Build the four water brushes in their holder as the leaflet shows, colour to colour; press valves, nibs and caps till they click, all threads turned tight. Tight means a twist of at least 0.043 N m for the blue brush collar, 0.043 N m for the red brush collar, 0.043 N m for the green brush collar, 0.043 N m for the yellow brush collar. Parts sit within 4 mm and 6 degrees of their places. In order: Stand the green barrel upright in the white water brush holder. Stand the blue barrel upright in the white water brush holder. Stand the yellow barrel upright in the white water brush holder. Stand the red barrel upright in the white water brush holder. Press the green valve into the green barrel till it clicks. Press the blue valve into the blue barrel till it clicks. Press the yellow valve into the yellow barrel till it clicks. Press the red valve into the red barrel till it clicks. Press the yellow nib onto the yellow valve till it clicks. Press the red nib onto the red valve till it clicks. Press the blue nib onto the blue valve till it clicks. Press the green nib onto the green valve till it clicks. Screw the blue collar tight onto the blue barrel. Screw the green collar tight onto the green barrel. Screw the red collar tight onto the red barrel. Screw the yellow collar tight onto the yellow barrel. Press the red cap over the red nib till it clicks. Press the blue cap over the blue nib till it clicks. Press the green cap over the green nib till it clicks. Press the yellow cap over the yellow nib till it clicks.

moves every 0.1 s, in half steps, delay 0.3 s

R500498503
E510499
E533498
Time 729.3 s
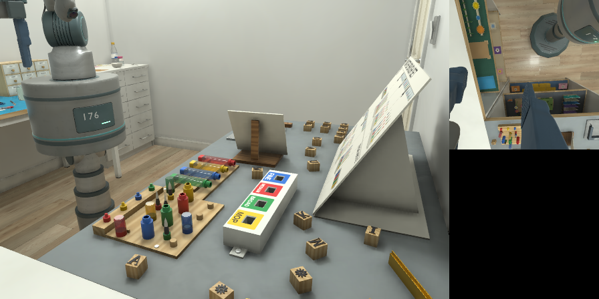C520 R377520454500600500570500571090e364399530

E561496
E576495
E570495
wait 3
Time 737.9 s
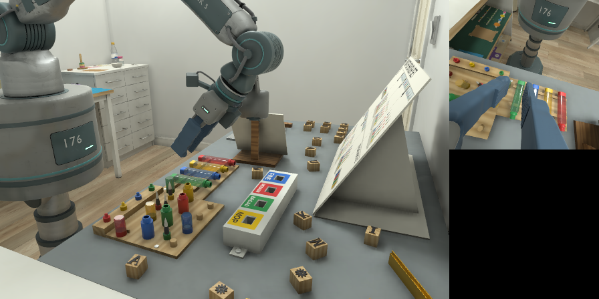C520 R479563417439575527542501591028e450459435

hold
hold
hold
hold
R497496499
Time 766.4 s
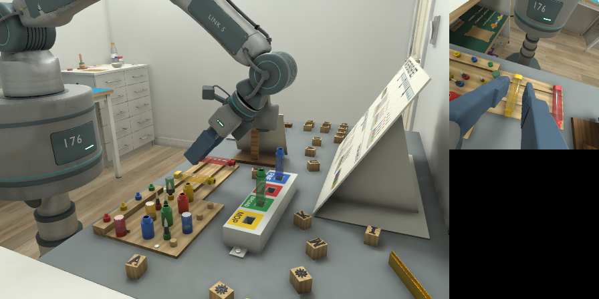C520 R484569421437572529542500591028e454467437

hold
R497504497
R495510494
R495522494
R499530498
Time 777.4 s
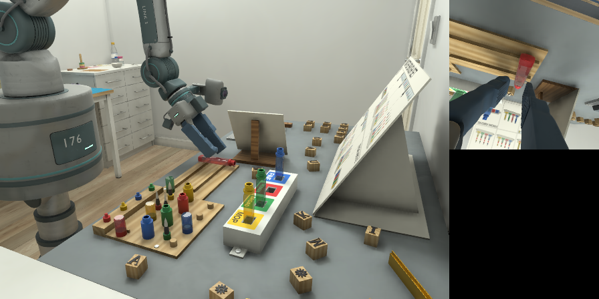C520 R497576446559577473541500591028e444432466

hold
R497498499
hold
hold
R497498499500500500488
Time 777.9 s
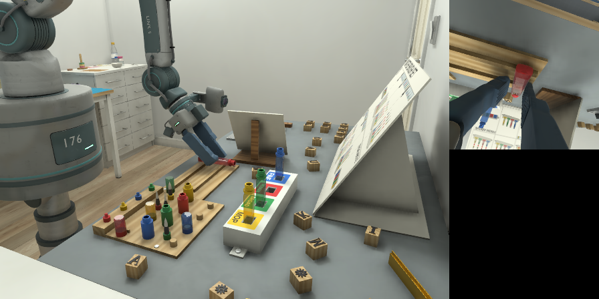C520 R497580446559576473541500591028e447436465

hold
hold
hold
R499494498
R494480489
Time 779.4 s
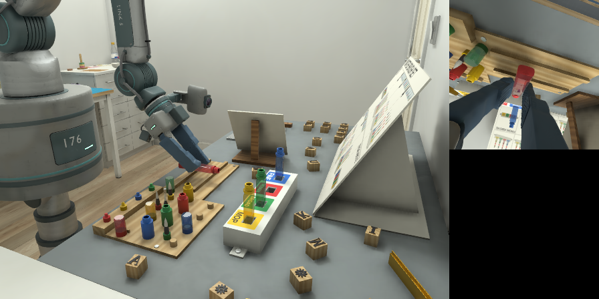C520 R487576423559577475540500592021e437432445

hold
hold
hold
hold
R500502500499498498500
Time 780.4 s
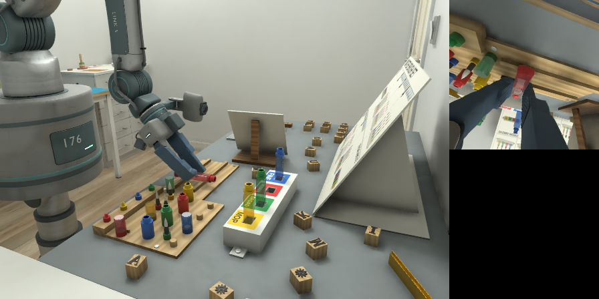C520 R485580420560576475539500592021e439436441

R498498501
hold
hold
hold
hold
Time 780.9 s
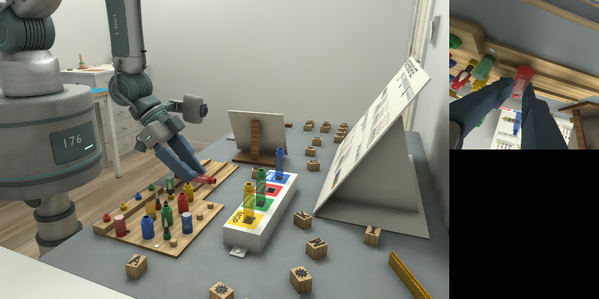C520 R485580420560576475539500592021e439436441

hold
R498498501500500500510
R498498501500500500507
hold
hold
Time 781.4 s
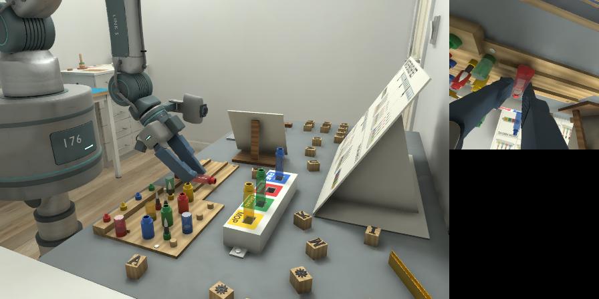C520 R485580420560576475539500592021e439436441

R499496503
R499480503
R499460503
R499452503502500504500
R497460504503502512500
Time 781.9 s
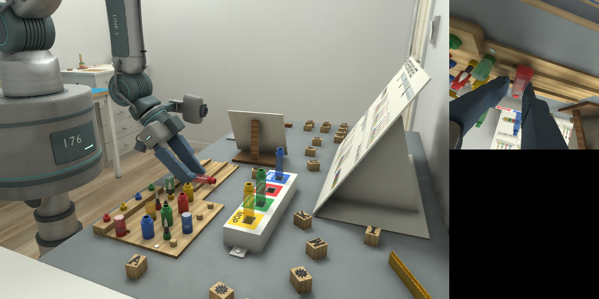C520 R485580420560576475539500592028e439436441

R499476503510502526500
R499490503516502541500
R499496503521502552500
R495496504523500555500
R493494505525500555500
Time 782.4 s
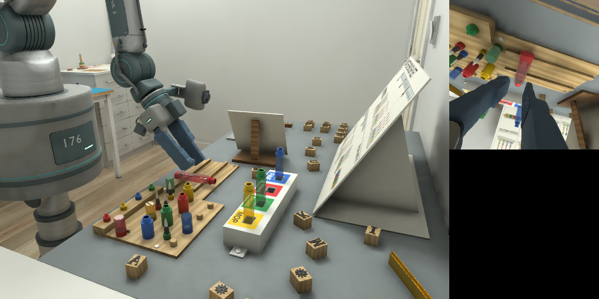C520 R485572421552582477540500592028e432426445

R491494504525500554500
R492494506528500555500
R492492506530500554500
R491492504528502553500
R492490506527502554500
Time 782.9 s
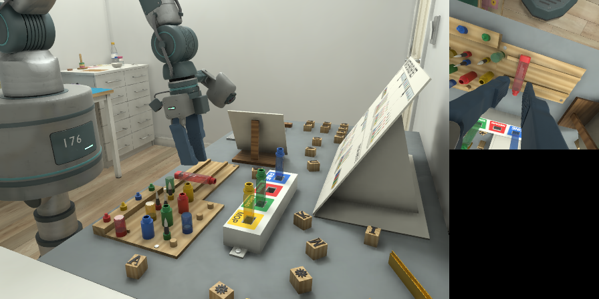C520 R485571421510599494540501592028e433426447

R492490506523500555500
R493488503524500555500
R493490503522500552500
R493490503521500545500
R493504503515500533500
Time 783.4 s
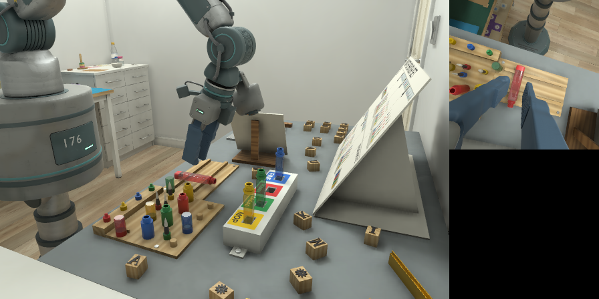C520 R484569421459589519541499591028e448450439

R495520503508500516500
R495520503501500506500
hold
R496500502500500500500
hold
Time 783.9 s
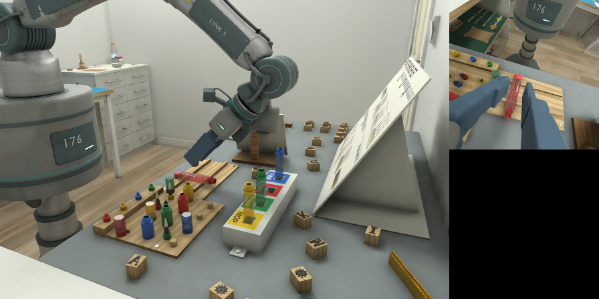C520 R483571422436571530542499591028e454469436

hold
R497502497500498500500
R497510493500494500500
R498522495
R497530499
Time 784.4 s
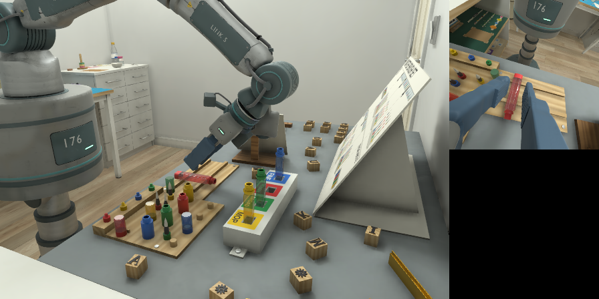C520 R483571422436571529542500591028e455470436

R498532501
R496528502
R498520501500500500500
R498510501
R498502501
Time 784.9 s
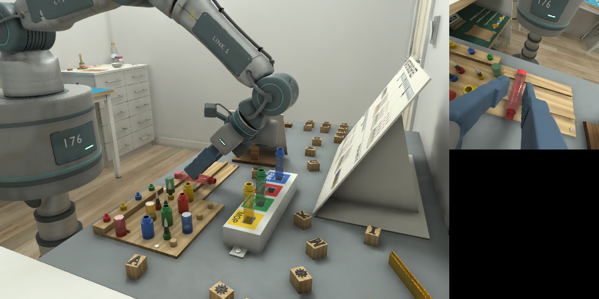C520 R483577421435571528539500592028e456475436

R498498501
hold
R498498501
R498498501500500500488
hold
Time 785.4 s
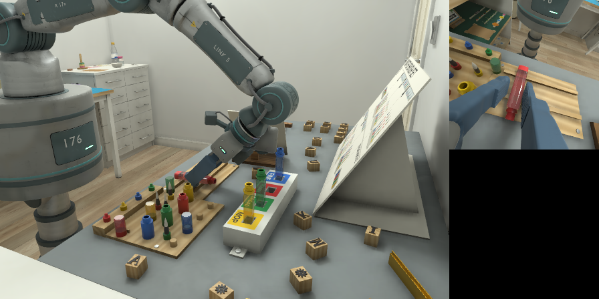C520 R483580421435570528539500592028e456477436

hold
hold
hold
hold
R498496501500500500493
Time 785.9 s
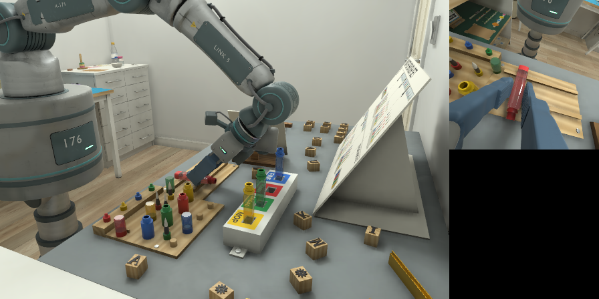C520 R483581420435570528539500592021e456478436

R496484502500500500504
R496466502
R500444500498500494500
R506432498496500491500
R518444490490500476500
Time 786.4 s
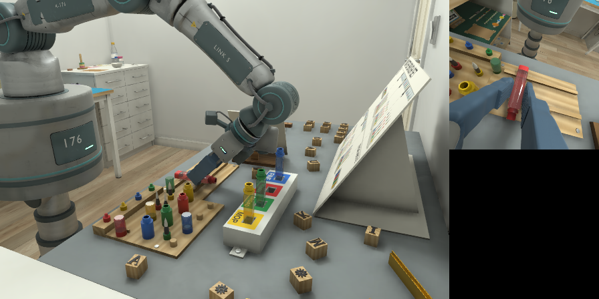C520 R483579421435570528539500592021e456475436

R529470481483500461500
R539488474480502450500
R543492473479502446500
R545490474478500444500
R545490473477500443500
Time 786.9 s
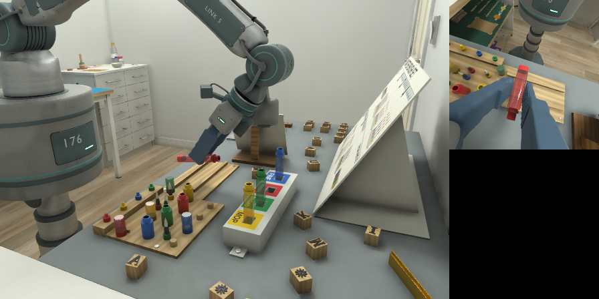C520 R487568418447581523539500592021e451459438

R545488473477500443500
R545488473476502445500
R546486470472502447500
R545486468467504447500
R545484469467504447500
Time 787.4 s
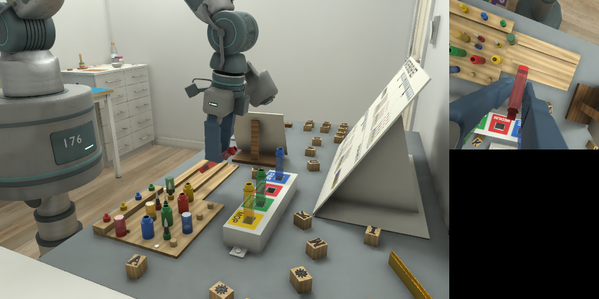C520 R499566411496600504539498592021e438435441

R545484472470502445500
R546484475475500443500
R544484475479500444500
R539486478486498454500
R535492480493496469500
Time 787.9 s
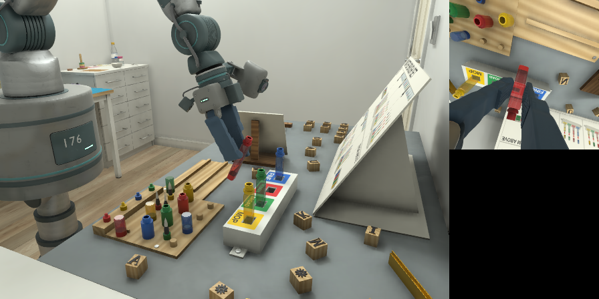C520 R510563404536591480541503591021e434429444

R534500484498496484500
R534504485501496492500
R522504490
R509500496
hold
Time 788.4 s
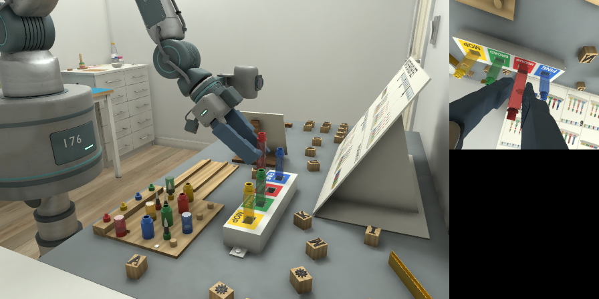C520 R520561398565571473540499592021e436433440

hold
hold
hold
R498498500500500502500
R500500500
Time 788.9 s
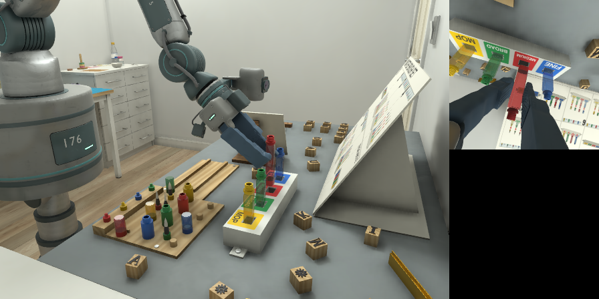C520 R523562397566571474539498592021e437435439

R502502500500500502500
R502506501
R500506500
R497508501
R497508501
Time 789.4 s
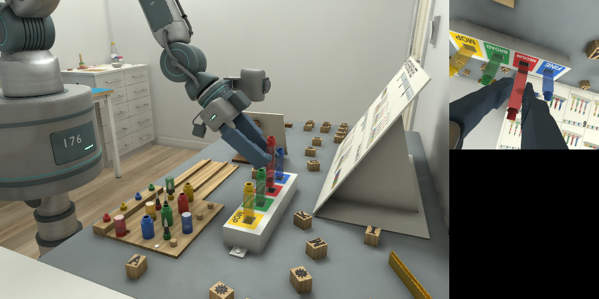C520 R524563397565572474539498592021e437436439

R497508501
R500508500
R499508502
R499510502
R497508501
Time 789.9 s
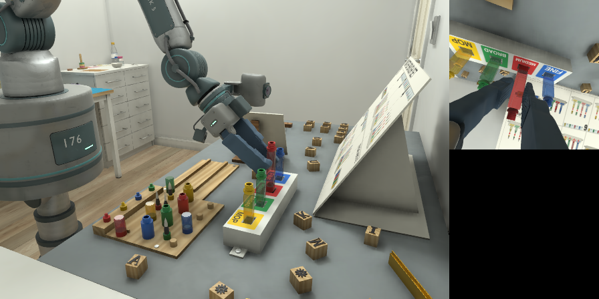C520 R524565397565571474539498592021e438437438

R497508501
R497508501
R499508502
R499508502
R499508502
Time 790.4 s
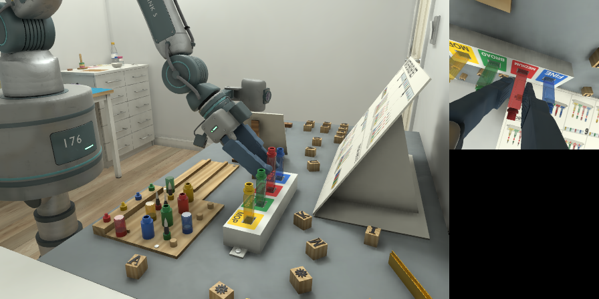C520 R524569397565571474539498592021e440440437

R497510501
R497508501
R497508501
R499508502
R499506502
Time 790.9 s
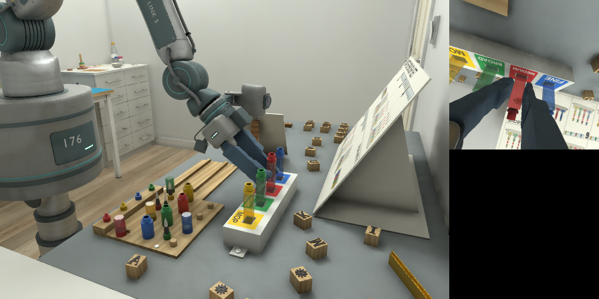C520 R524571397565572474539498592021e441441437

R499502502
R497500501
hold
hold
R497500501499500502510
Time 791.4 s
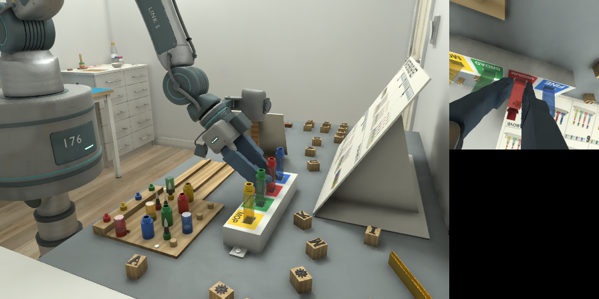C520 R524573397565571474539498592021e442443436

R497500501499500502504
R499500502500500500500
hold
hold
hold
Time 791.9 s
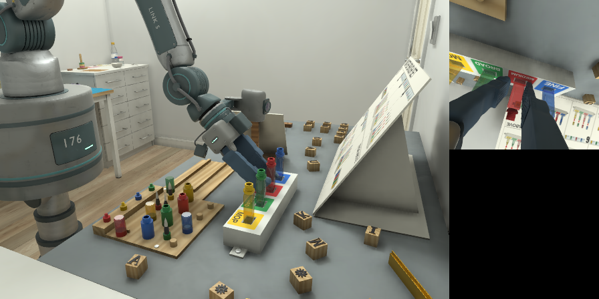C520 R524574397565572474539499592028e442443436

R494490503
R482478509
R467466514
R451456520499500497500
R437458520496500494500
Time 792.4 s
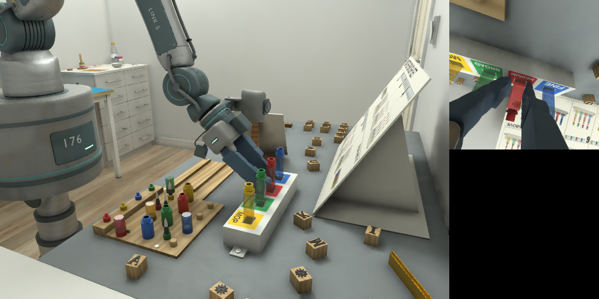C520 R524573397565571474539498592025e442443436

R418472517492502485500
R400488510488502477500
R388496506487502472500
R382496510486502471500
R381494510485502469500
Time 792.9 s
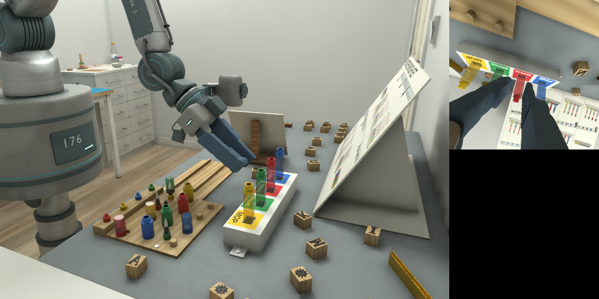C520 R510565401568567472539499592025e435433438

R380494510486502469500
R381496511485502469500
R394502511486502471500
R421520509490502478500
R452538506493502485500
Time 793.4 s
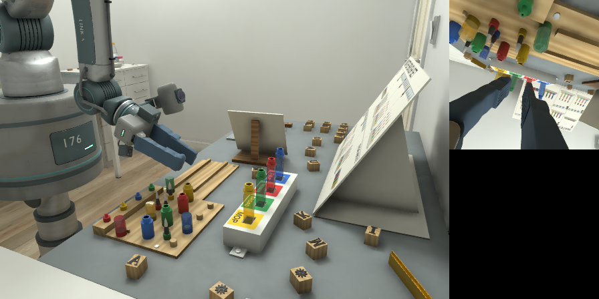C520 R481563403582544464540500592025e431440424

R479548503497500493500
R495542503
R498522501
hold
hold
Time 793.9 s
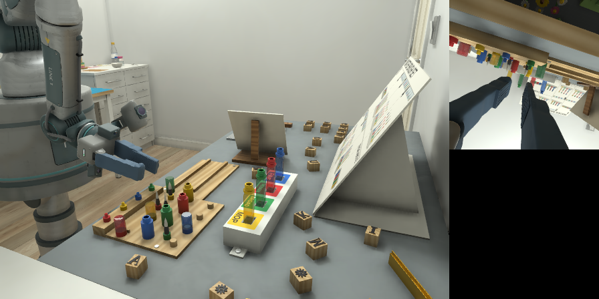C520 R464570405588528460541500591025e429465405

R499498503
hold
hold
R502498504
hold
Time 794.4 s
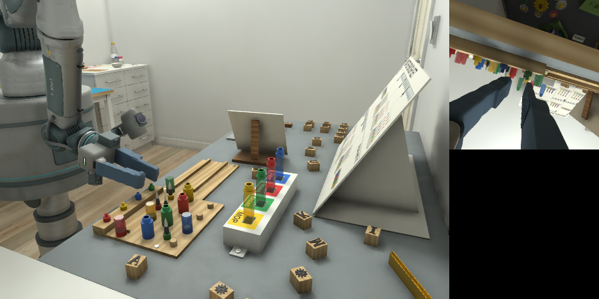C520 R464572405588528460541500591025e429466405

hold
hold
R503498507500500500494
R505500511
R506510508
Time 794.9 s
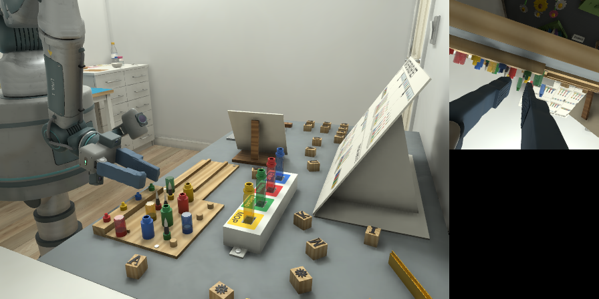C520 R464572405588528460541500591025e430466405

R503520503
R502520499
R499512498
R497504499
hold
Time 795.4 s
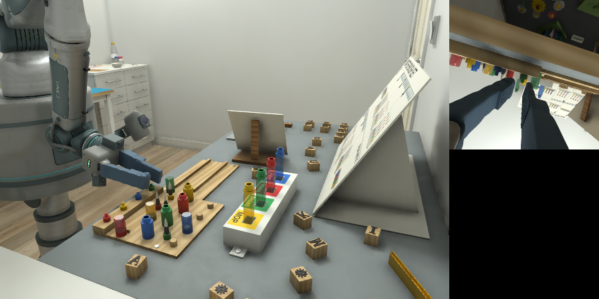C520 R465575406588528460541500591019e432469406

hold
hold
R499498503500502500488
hold
R499498503
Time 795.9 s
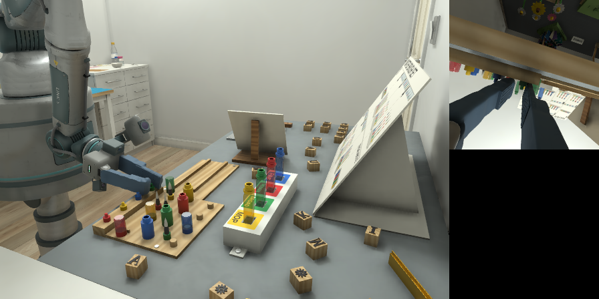C520 R465577405588528461541500591019e432471405

hold
hold
hold
R499492503
R499484503
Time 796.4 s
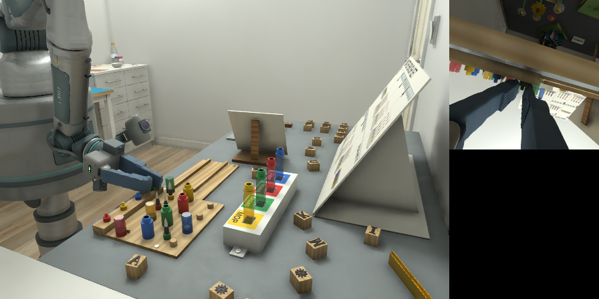C520 R465577405587528460542500591011e432471406

R499462503
R498436501
R506418499
R521412493
R546424481
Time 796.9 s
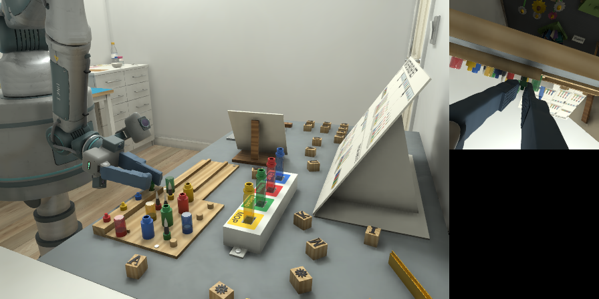C520 R465572405587528460542500591011e431463407

R574446469
R594466459
R601478456
R601484456
R601486456503500501500
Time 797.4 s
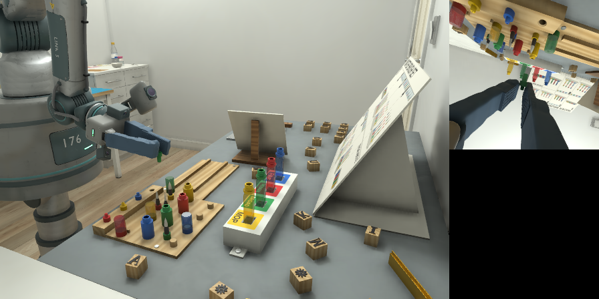C520 R474556401587528460542500591011e428444417

R601488456
R601488455
R597490458
R591490459
R570494470
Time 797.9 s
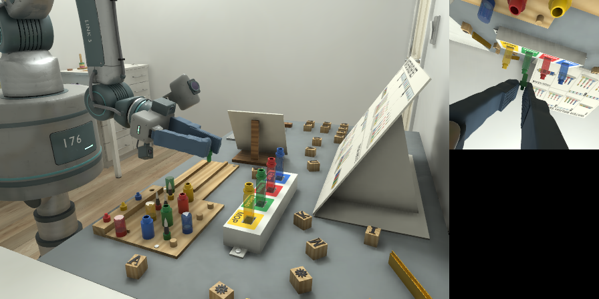C520 R503552388587528460542499591011e433440426

R540500483
R513506494
R502504499
hold
hold
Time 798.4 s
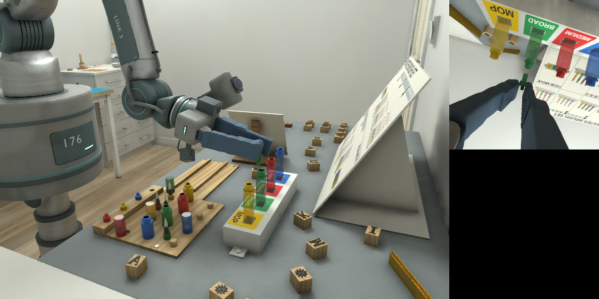C520 R520551380587529460542499591011e436443427

hold
hold
hold
R496496502
hold
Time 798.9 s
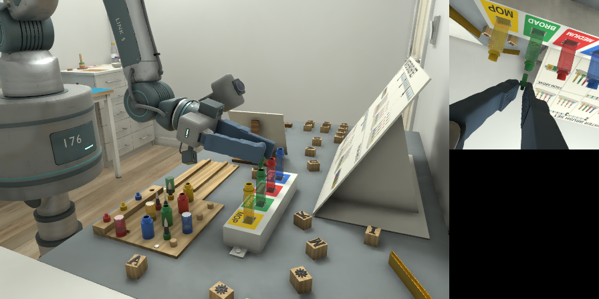C520 R521552380587529460542499591011e436444427

hold
hold
hold
R500498504502500499500
hold
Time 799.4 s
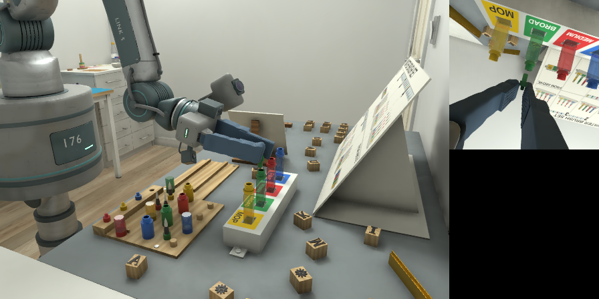C520 R520552380587529460542499591011e436444427

R500502504502500499500
R499506503
R501508502
R499508503
R499508503
